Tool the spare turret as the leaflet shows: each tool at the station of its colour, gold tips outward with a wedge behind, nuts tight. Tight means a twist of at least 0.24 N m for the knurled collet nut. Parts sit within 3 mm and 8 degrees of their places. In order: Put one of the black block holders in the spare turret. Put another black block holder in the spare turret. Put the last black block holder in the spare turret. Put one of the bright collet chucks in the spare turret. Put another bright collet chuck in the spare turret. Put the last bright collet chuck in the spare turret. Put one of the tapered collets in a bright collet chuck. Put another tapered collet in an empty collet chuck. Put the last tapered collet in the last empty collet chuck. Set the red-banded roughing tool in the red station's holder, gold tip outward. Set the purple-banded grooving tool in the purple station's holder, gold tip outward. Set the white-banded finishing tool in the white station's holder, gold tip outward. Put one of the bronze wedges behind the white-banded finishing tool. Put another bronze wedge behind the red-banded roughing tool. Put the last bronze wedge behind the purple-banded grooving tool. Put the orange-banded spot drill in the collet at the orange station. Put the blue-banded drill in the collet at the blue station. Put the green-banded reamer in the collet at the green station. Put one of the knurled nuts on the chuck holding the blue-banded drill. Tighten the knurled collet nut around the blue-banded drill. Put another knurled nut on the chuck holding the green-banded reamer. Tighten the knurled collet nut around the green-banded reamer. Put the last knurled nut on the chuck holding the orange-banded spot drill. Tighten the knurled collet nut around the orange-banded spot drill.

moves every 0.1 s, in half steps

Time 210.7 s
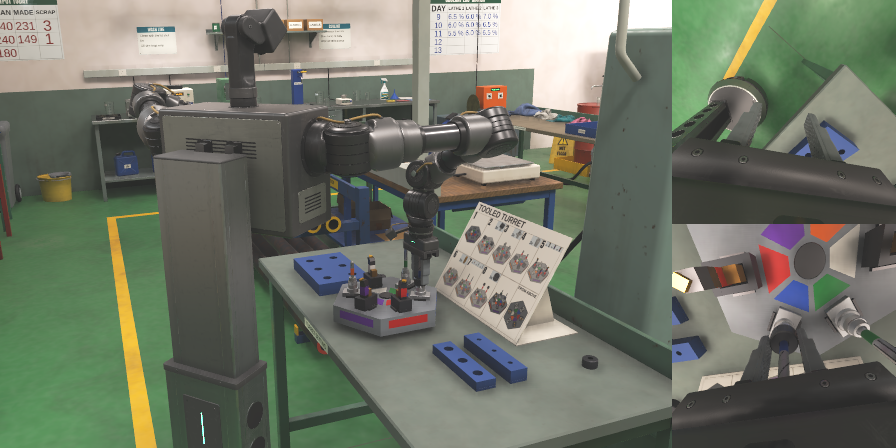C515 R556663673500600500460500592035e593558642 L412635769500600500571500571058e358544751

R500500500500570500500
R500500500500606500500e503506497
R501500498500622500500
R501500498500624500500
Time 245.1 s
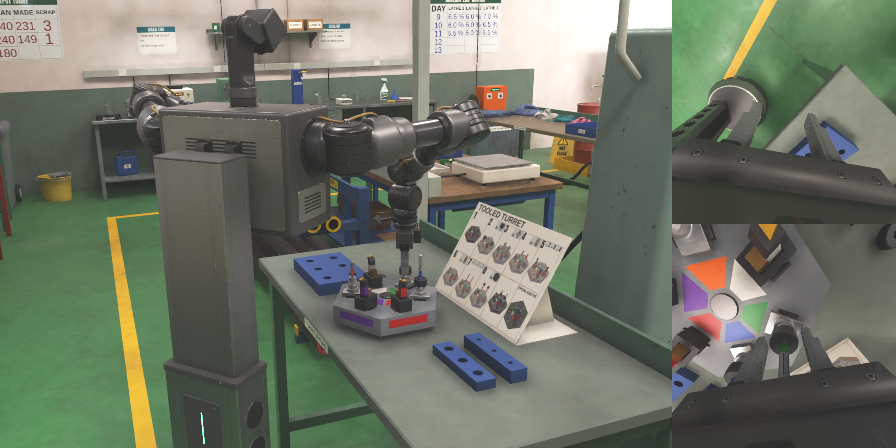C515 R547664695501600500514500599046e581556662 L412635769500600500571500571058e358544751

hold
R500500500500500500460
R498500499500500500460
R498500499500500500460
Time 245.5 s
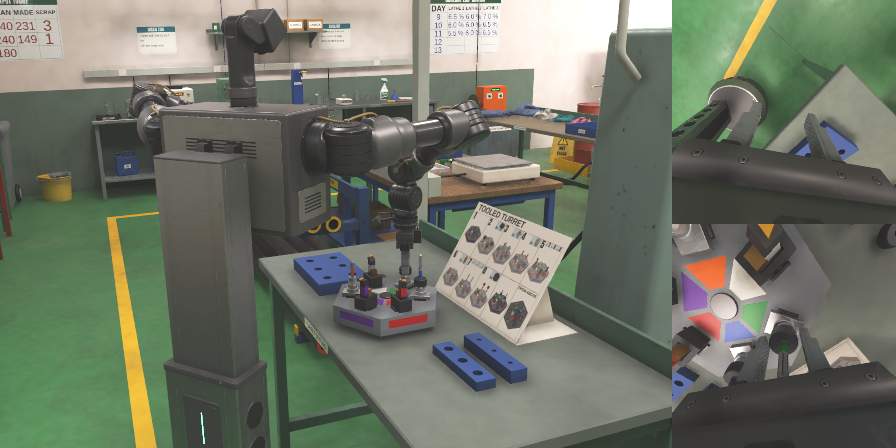C515 R548664695501600499514501599035e581556662 L412635769500600500571500571058e358544751

R500500500500500500465
R500500500500508500500
R500500500500546500500
R500500500500588500500
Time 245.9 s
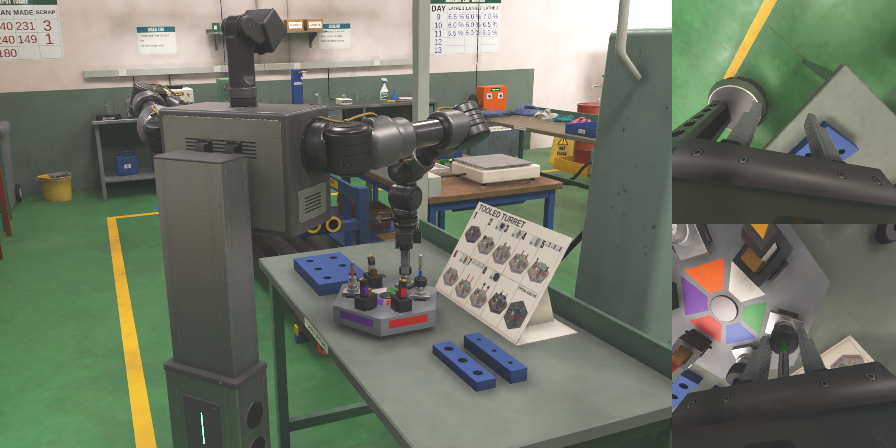C515 R548664695501600499524501597034e581557661 L412635769500600500571500571058e358544751

R500500500501612498500
R500500500503620499500
R500500500503618499500
R500500500501620498500
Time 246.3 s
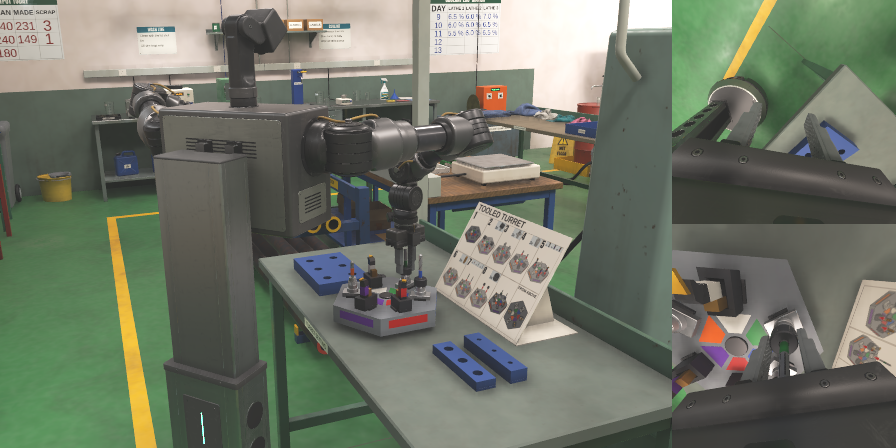C515 R548664695500600499585500553034e583561659 L412635769500600500571500571058e358544751

R500500500501618498500
R500500500501620498500e502514496
R500500500501620498500
R500500500501620498500
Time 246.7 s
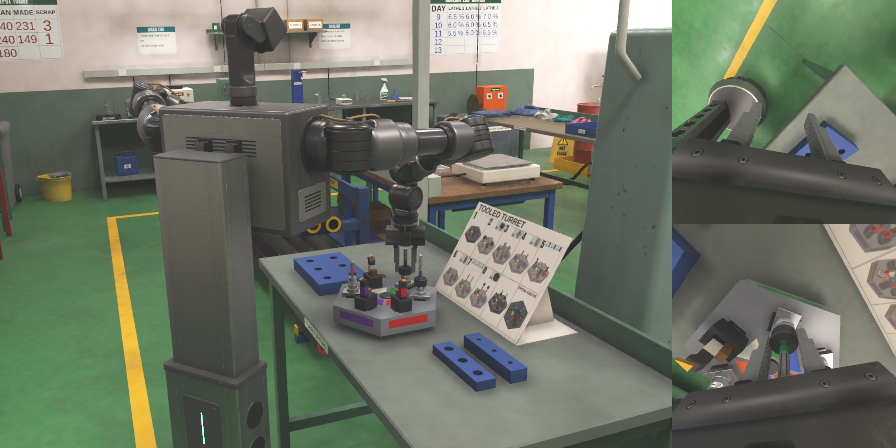C515 R547664695500600499597500476034e584564658 L412635769500600500571500571058e358544751

R500500500501620498500
R500500500501620498500
R500500500501620498500e501514498
R500500500501620498500
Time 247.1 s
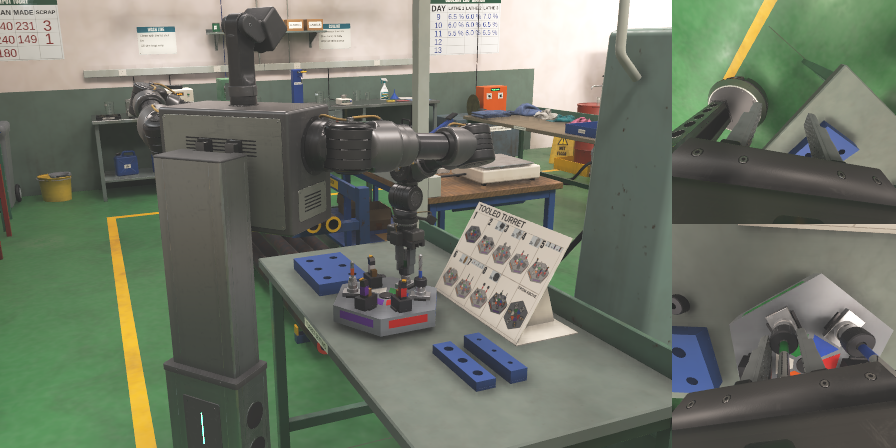C515 R547664695500600500559500419034e585568656 L412635769500600500571500571058e358544751

R501500498499620497500
R501500498499620497500e499496502
R501500498500620500500
R501500498500620500500e500500500
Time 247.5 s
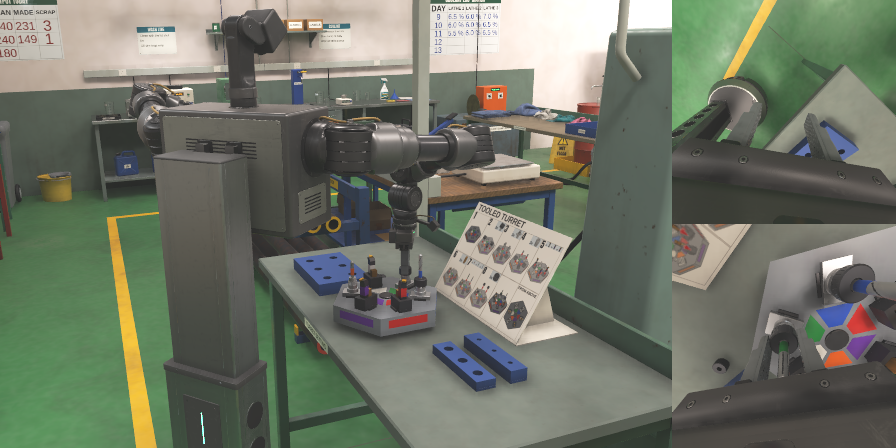C515 R547664695501600500473500404034e585569656 L412635769500600500571500571058e358544751

R500500500500620500500e497506503
R500500500498620499500e498490506
R500500500498620499500
R500500500500620500500
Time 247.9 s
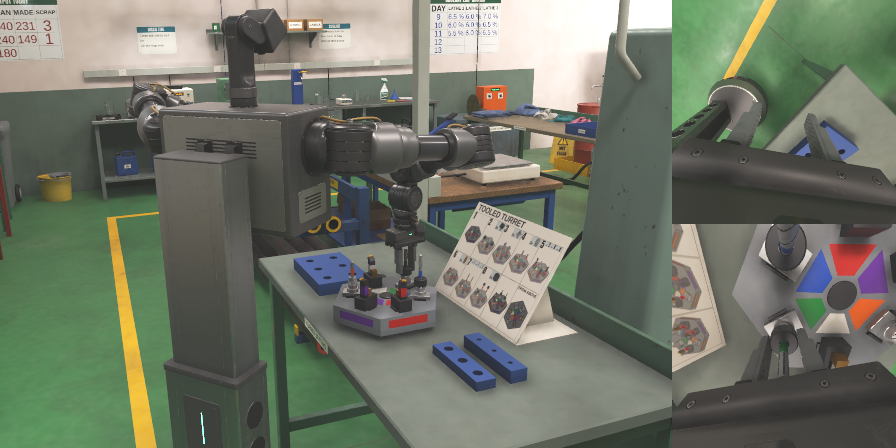C515 R548664695501600500412501452034e585569656 L412635769500600500571500571058e358544751

R500500500500622500500e500500500
R500500500500614500500e498488506
R500500500500574500500
R500500500500532500500
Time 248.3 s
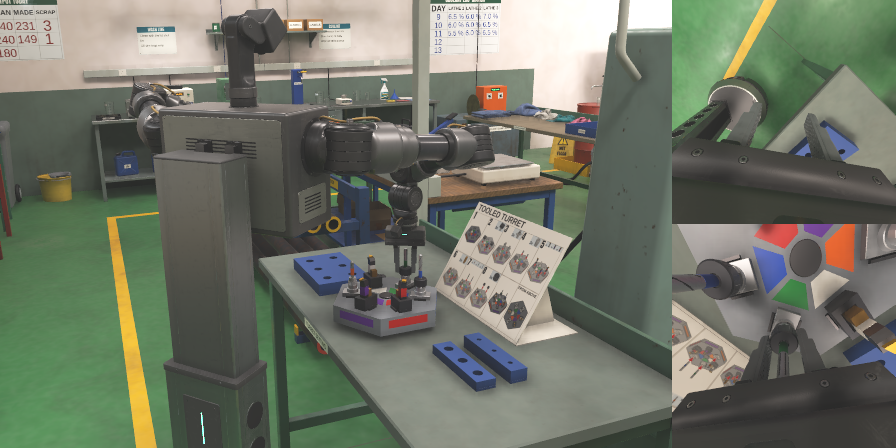C515 R548664695500600499402501521034e584569656 L412635769500600500571500571058e358544751

hold
hold
R500500500500500500511
hold
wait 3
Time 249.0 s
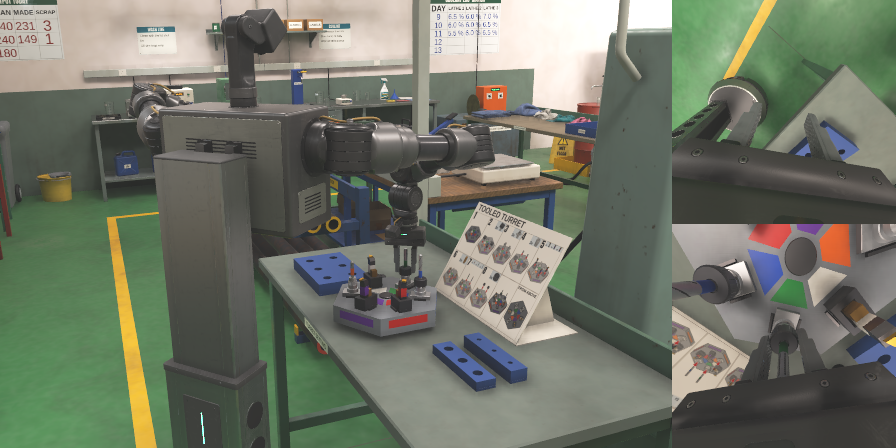C515 R548664695500600499403500524034e585569656 L412635769500600500571500571058e358544751

hold
hold
hold
R500498500500494500500
R501498498500456500500
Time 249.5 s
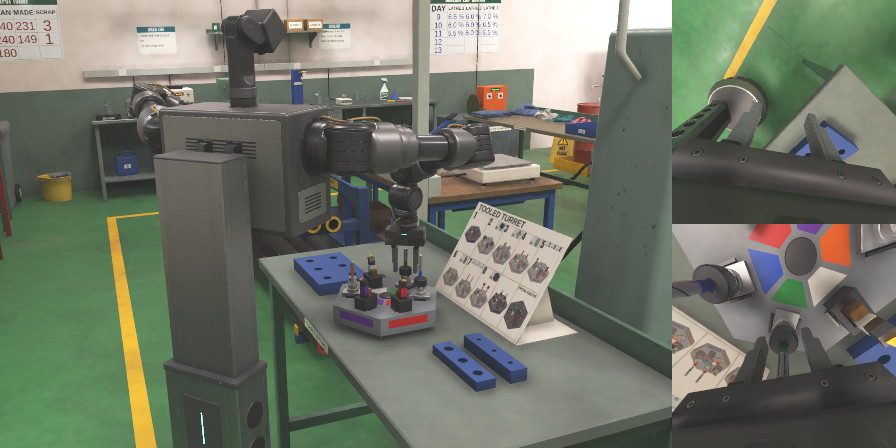C515 R548664695500600499403501523045e585569656 L412635769500600500571500571058e358544751

R499500497500414500500
R498500499500388500500e497482507
R500500500500380500500
R500498500500380500500
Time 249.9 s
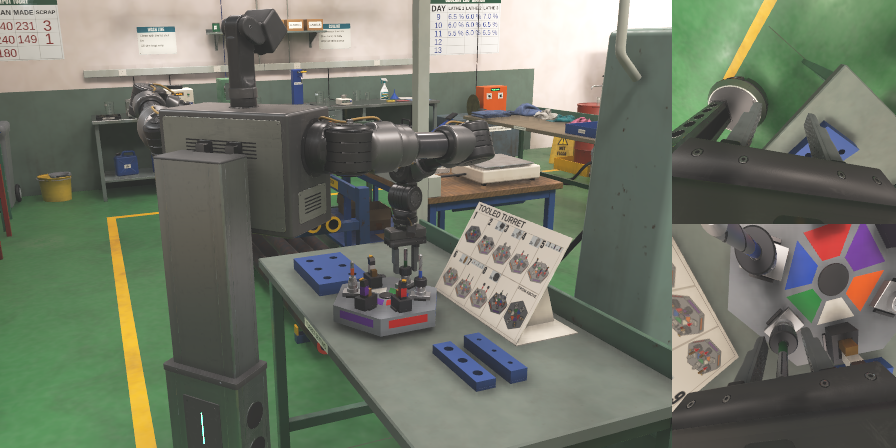C515 R547664695501600500409500459045e584566657 L412635769500600500571500571058e358544751

R500500500499380502500e493482510
R500500500499382502500
R502500501500380500500
R500500500500380500500
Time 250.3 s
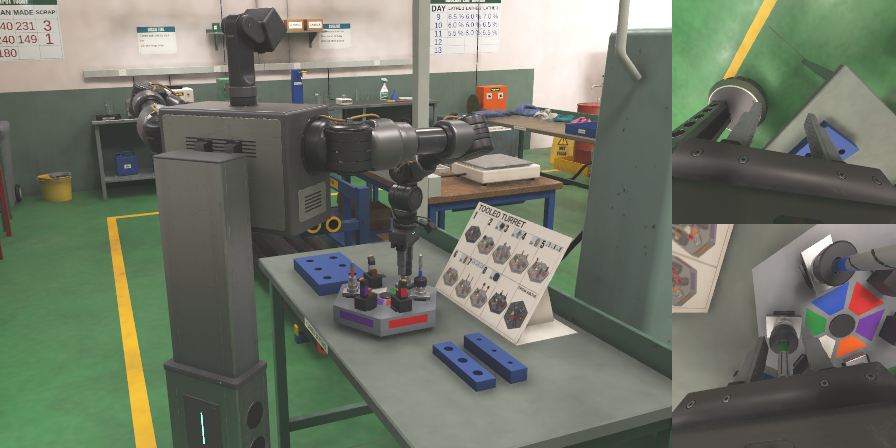C515 R548664695500600500466500406045e583563658 L412635769500600500571500571058e358544751

R500500500500380500500e493478512
R500500500499380502500
R501498498500380500500
R498498499500380500500
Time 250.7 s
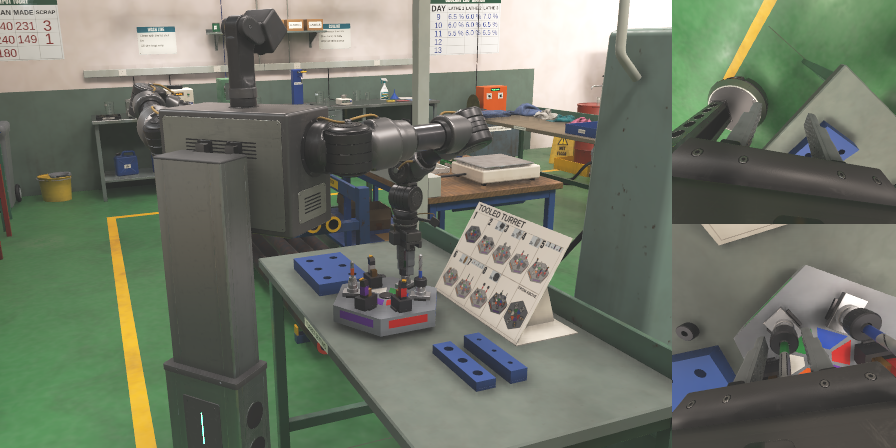C515 R548664695500600500544499410045e582559660 L412635769500600500571500571058e358544751

R500500500500380500500e496496505
R500500500497380501500
R501500498497382501500
R500500500500380500500e503504497
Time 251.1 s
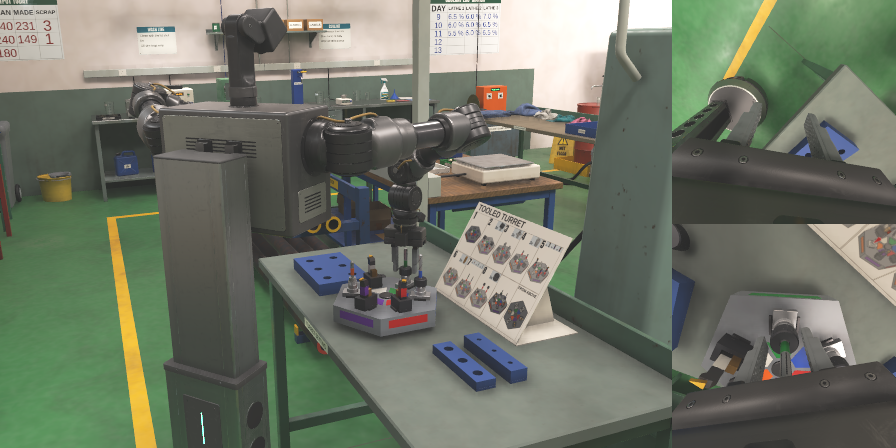C515 R548664695501600499595499470045e581557661 L412635769500600500571500571058e358544751

R500500500500382500500
R501500498499382502500
R501498498499380502500e501500498 Le502500501
R500500500499378502500
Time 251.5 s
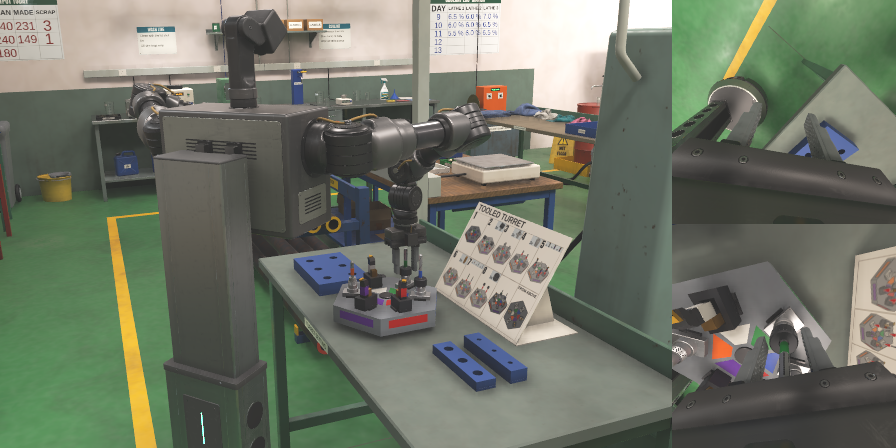C515 R548664695501600499588500547045e581558661 L412635769500600500571500571058e358544751

R500500500500380500500
R500500500500380500500e500502500
R500500500499388502500
R500500500499424502500
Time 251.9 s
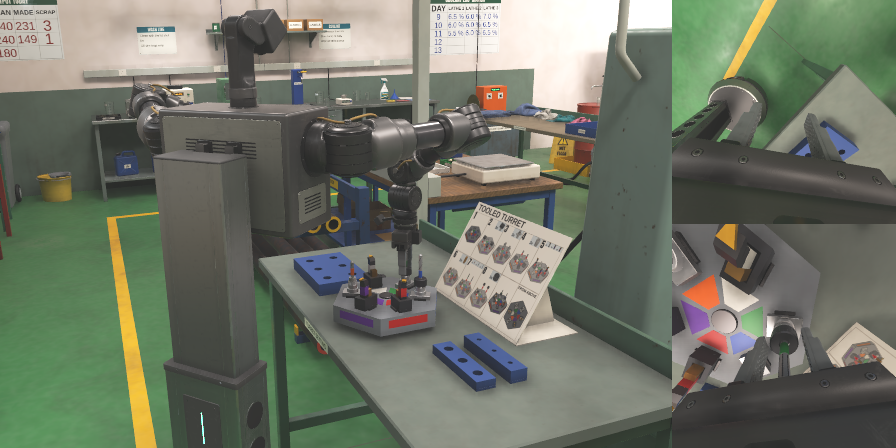C515 R547664695501600500529500596045e582558661 L412635769500600500571500571058e358545751

R501500498500466500500
hold
hold
hold
R500500500500500500460
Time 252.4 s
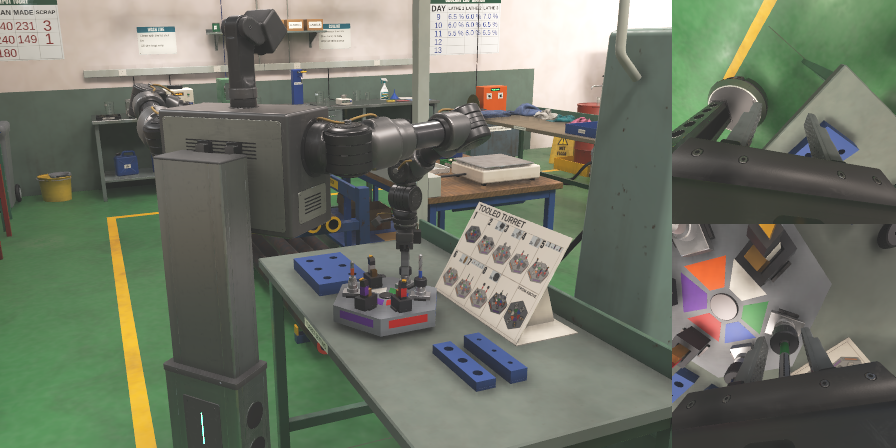C515 R547664695501600500514500599045e581557661 L412635769500600500571500571058e358544751

R500500500500500500460
R500500500500500500460
R500500500500500500463
hold
hold
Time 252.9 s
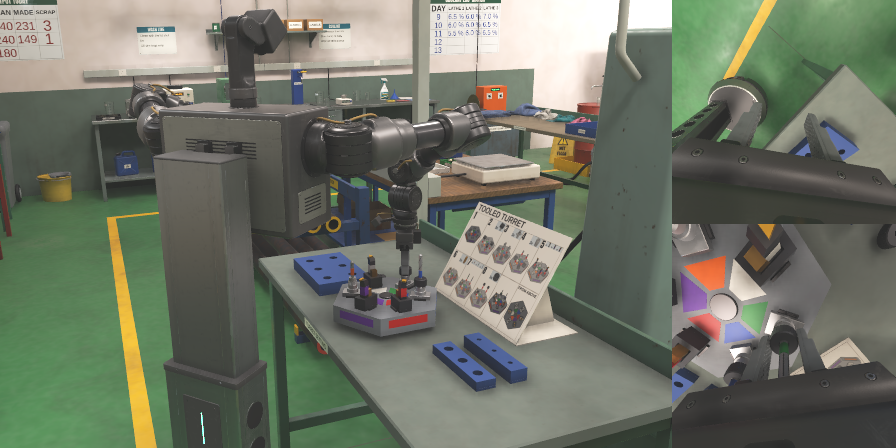C515 R547664695501600500514500599034e581557661 L412635769500600500571500571058e358544751

R500500500500524500500
R500500500500566500500
R500500500500602500500
R500500500500618500500
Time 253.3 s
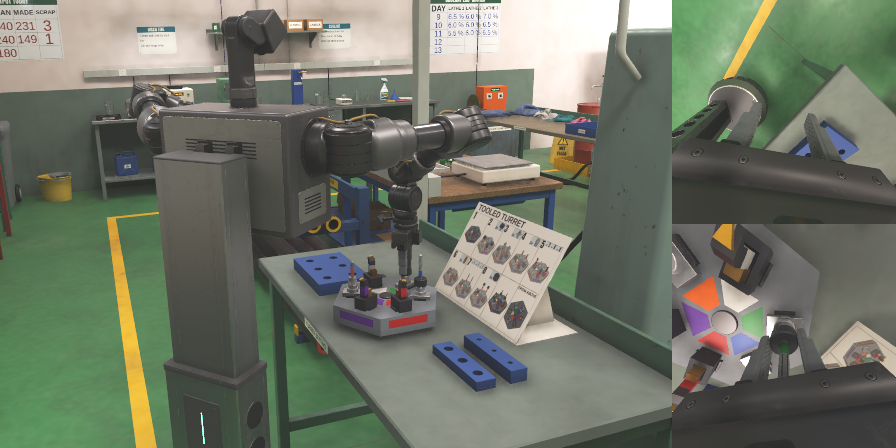C515 R547664695501600499548500588034e582559660 L412635769500600500571500571058e358544751

R500500500501618498500
R500500500501618498500
R500500500501618498500
R500500500501620498500e506514492
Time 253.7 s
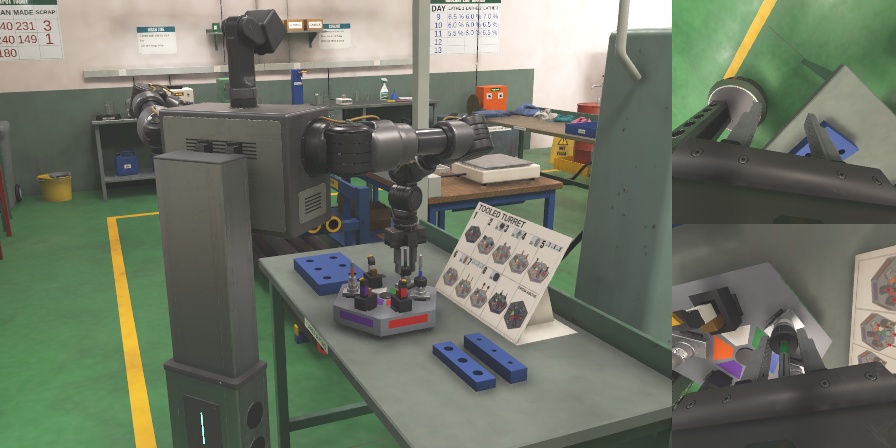C515 R547664695500600499596500527034e583564658 L412635769500600500571500571058e358544751

R500500500501618498500
R500500500501618498500
R500500500501618498500
R500500500501618498500
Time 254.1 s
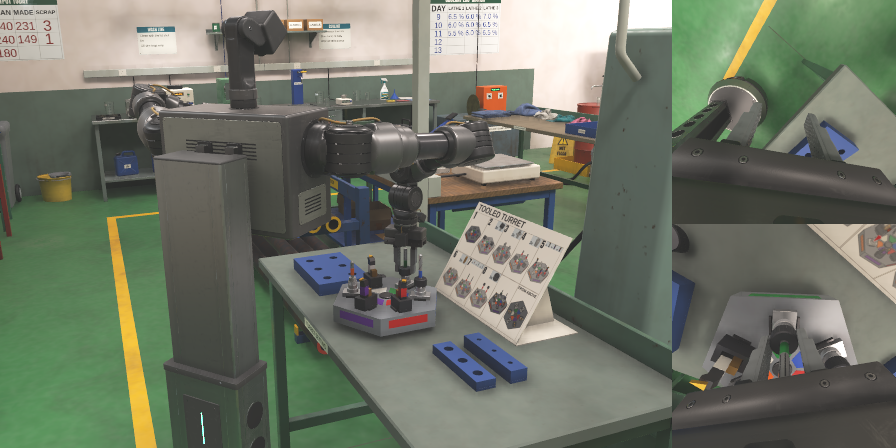C515 R547664695500600499587499450034e584567657 L412635769500600500571500571058e358545751

R500500500501618498500e502510494
R500500500501618498500
R500500500501618498500e501502498
R500500500501618498500e498494504
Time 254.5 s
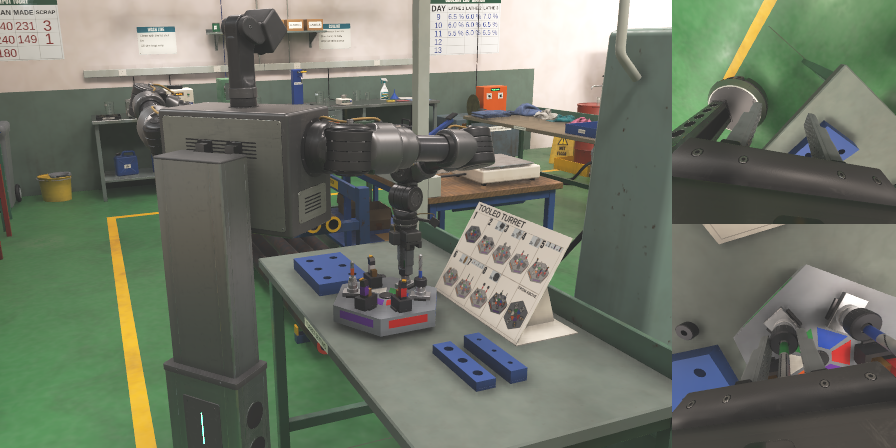C515 R548664695500600499535499406034e585570656 L412635769500600500571500571058e358544751

R500500500501618498500
R500500500501618498500
R500500500501618498500e500502500
R500500500500618500500e498492504
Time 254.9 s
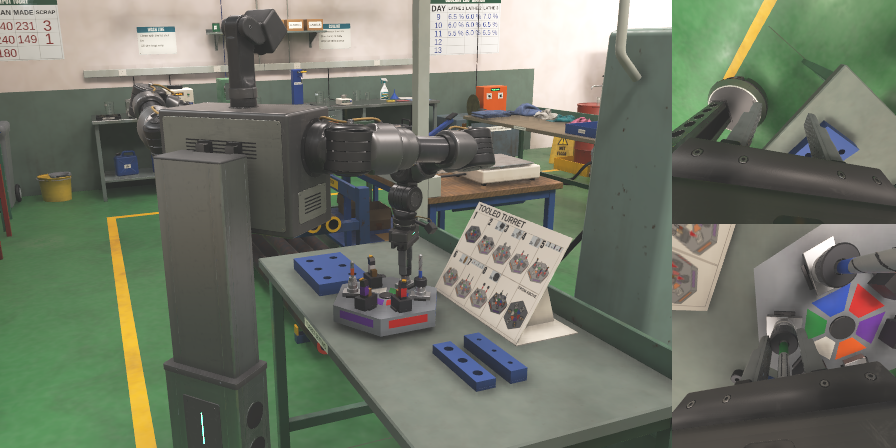C515 R548664695501600500450500413034e585570656 L412635769500600500571500571058e358544751

R500500500500620500500
R500500500500620500500
R500500500500620500500e498494504
R500500500500620500500
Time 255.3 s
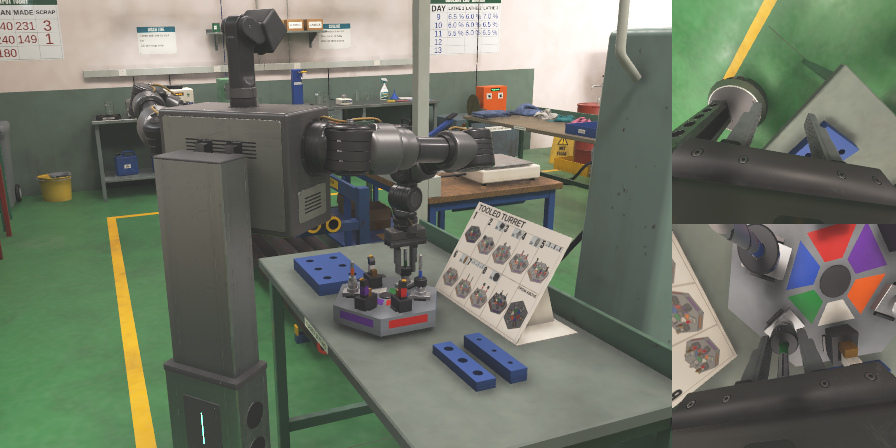C515 R548664695501600500403501475034e585570656 L412635769500600500571500571058e358544751

R500500500500600500500
R500500500501568498500
R501500498501534498500
hold
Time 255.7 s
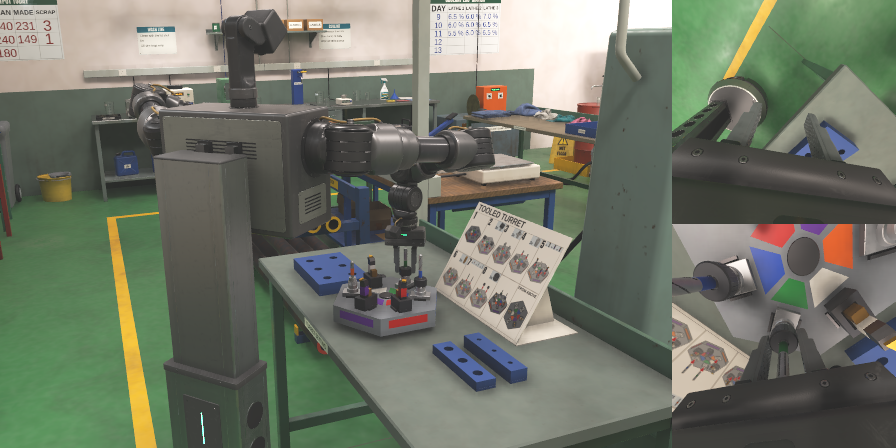C515 R548664695501600500402501521035e585570656 L412635769500600500571500571058e358544751

R500500500500506500500
R500500500
hold
R500500500500502500524
hold
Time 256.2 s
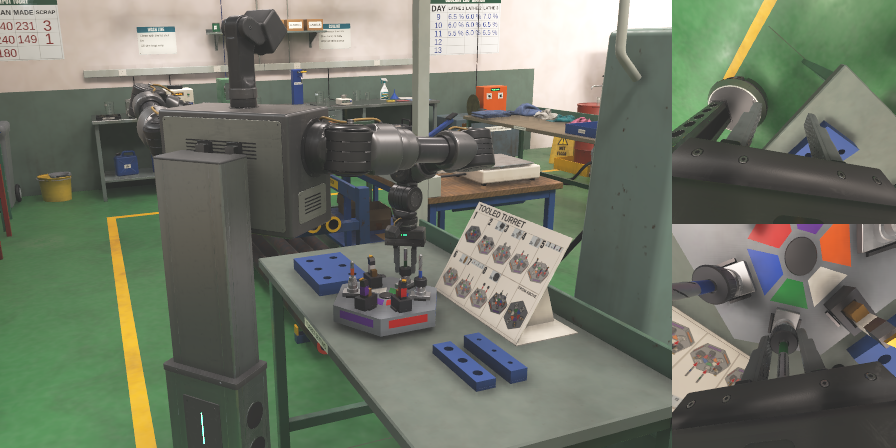C515 R548664695501600500403501524034e585571655 L412635769500600500571500571058e358544751

hold
hold
hold
hold
R500496500
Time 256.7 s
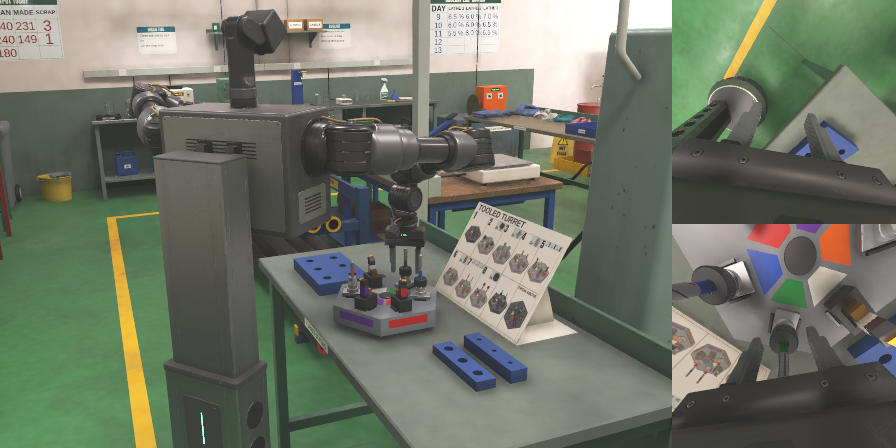C515 R548664695501600500403501525058e585571655 L412635769500600500571500571058e358544751

R500478500e501476503
R500452500e504452502
R498422499e503424503 Le500498500
R498406499500498500500e499406502
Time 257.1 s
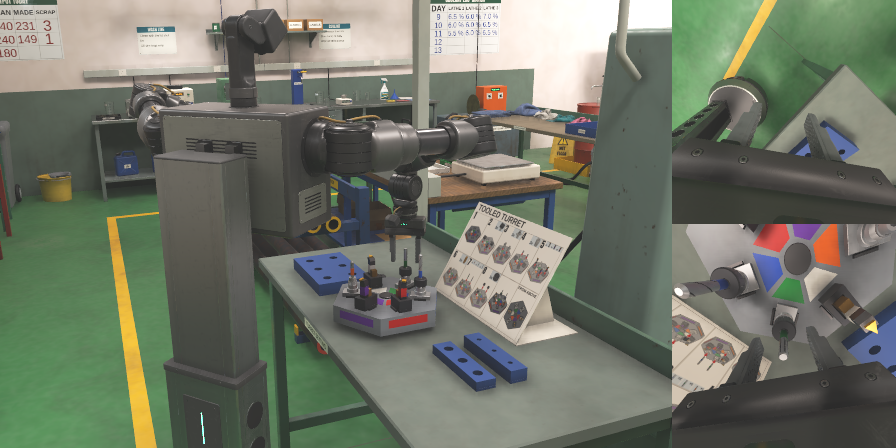C515 R548656695501600500403501525058e585563656 L412635769500600500571500571058e358544751

R495410511500490500500e490408509
R493432525498478499500e481430518
R486472548497458501500
R480508570499440502500
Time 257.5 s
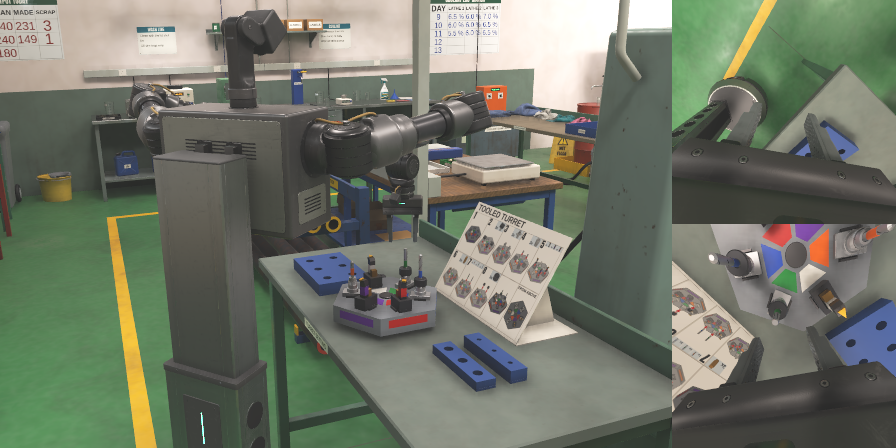C515 R546643700501600500401501511058e582549659 L412635769500600500571500571058e358544751

R475542583499426502500
R474556589500422500500
R472564590500420500500
R472566590502420501500
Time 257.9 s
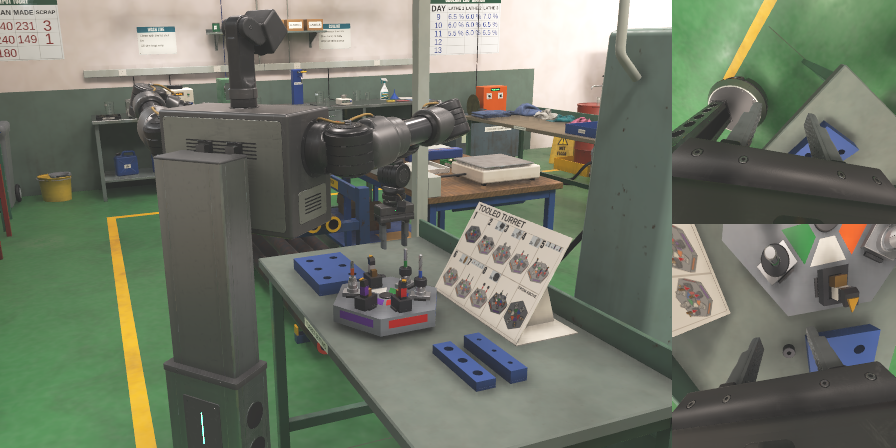C515 R540654719500600499411499455058e571555672 L412635769500600500571500571058e358544751

R471568588502422501500
R472568588503422499500
R473570587503422499500
R477568584502424501500
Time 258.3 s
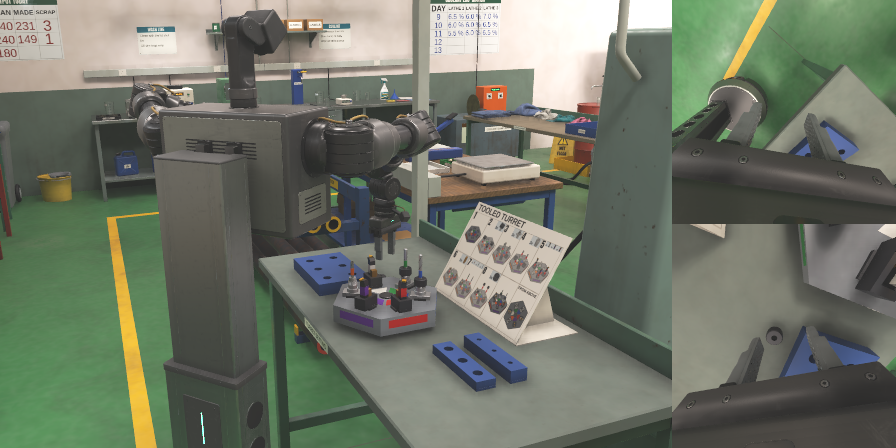C515 R535667735500600499445499416058e554563684 L412635769500600500571500571058e358544751

R480568572502436501500e399572541
R483564554503452499500e410580526
R490554528501474498500e434566511
R498540510e460548502
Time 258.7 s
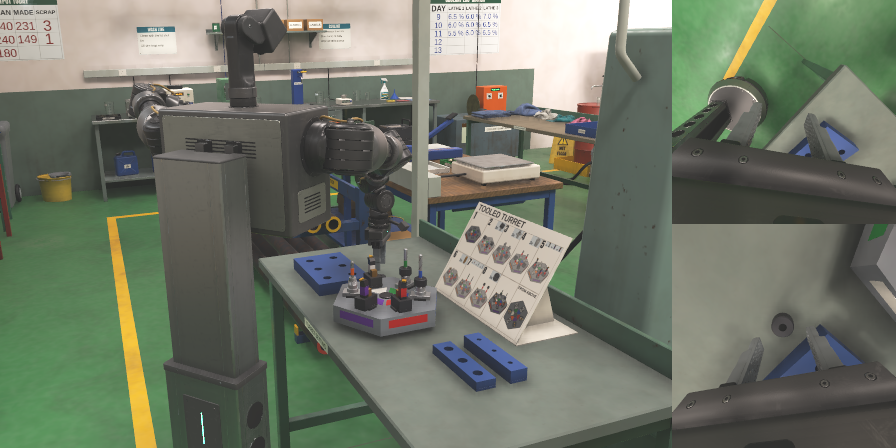C515 R532677745500600499470499404058e536577690 L412635769500600500571500571058e358544751

R502522501
R501510498502500501500
R500502500
hold
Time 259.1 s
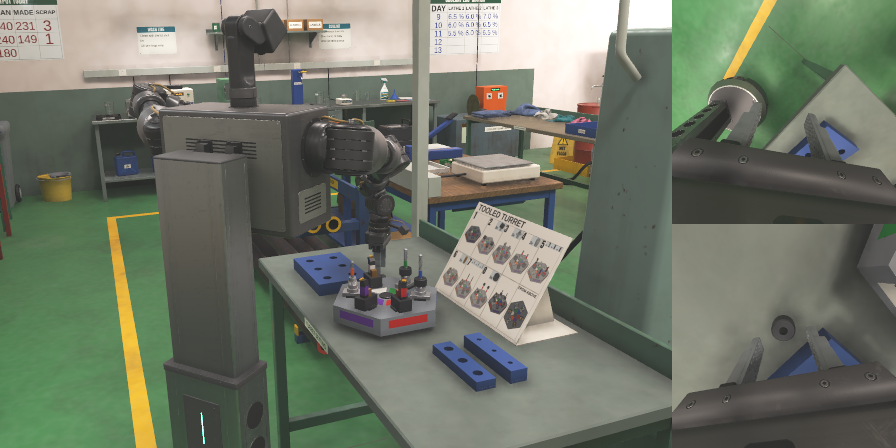C515 R532680745500600500471500404058e534580690 L412635769500600500571500571058e358544751

hold
R503514499
R504528500
R503540499
R502540501
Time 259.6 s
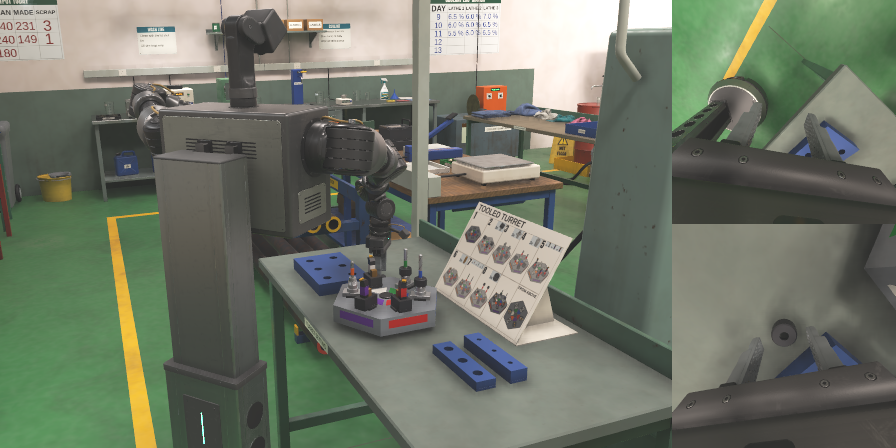C515 R533684745500600500471500404058e531584690 L412635769500600500571500571058e358544751

R501528498
R500512500
hold
hold
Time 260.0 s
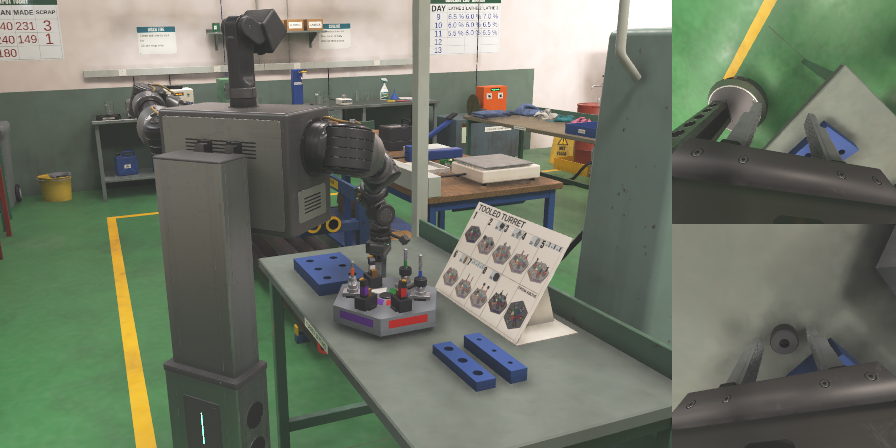C515 R533688745500600500471500404058e528588689 L412635769500600500571500571058e358544751

hold
R500500500501500498460
R500500500501500498460
R500498500500500500460
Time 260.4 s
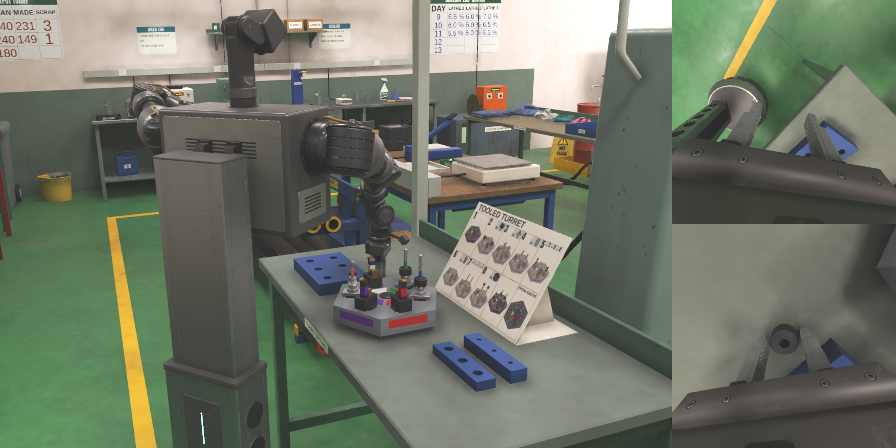C515 R533688745501600500471500404043e528588689 L412635769500600500571500571058e358544751

R500498500500500500460
R500500500500500500490
R500500500500500500490
R501486498500500500490
R501464498
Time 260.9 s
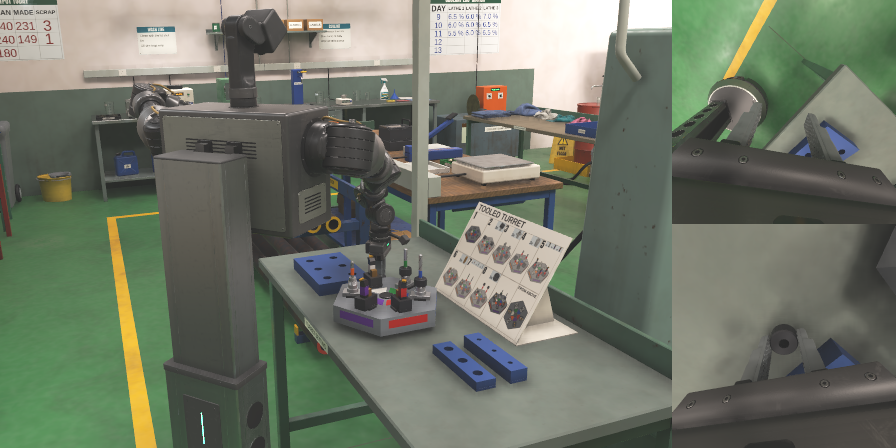C515 R533688745500600500471500404034e529587690 L412635769500600500571500571058e358544751

R501432498
R499404497499498502500
R495386487499486502500
R488386468497468501500
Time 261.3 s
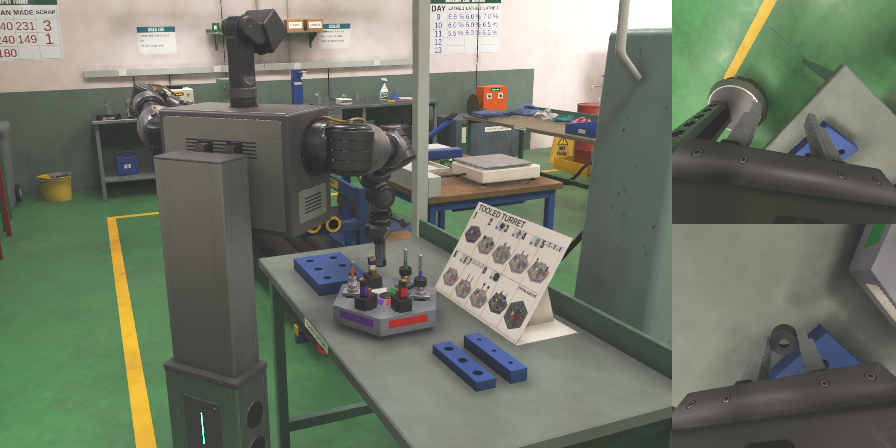C515 R533671744500600501474501403034e540573689 L412635769500600500571500571058e358544751

R477400447498446499500e569400482
R474418430498430499500e560406474
R472436420499420502500e557418470
R472454418497418501500e545434472
